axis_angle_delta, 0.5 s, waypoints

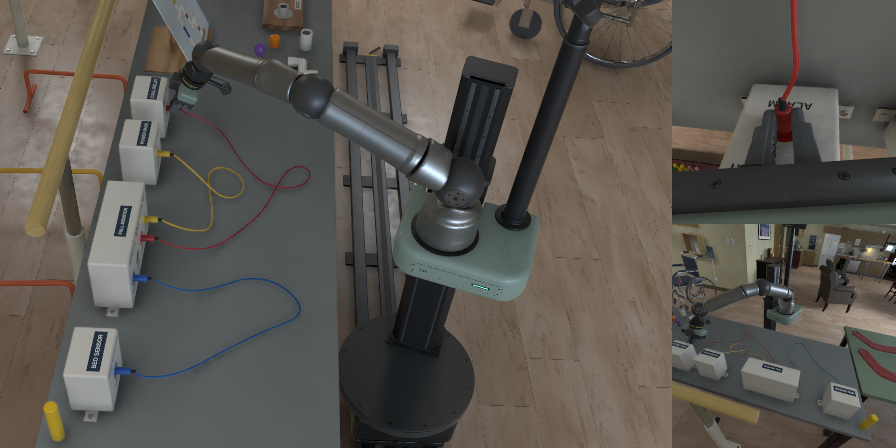R -125 -775 74, -5 -46 -89, 93 29 -21, 13. Base. Camera 1485 14 1523, -68 -13 -72, -29 95 10

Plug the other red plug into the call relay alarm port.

position: -0.1 0.0 0.0; rotation: -0.85 -0.31 -0.42 0.2; gripper: 3.3
base: -0.1 0.0 0.0
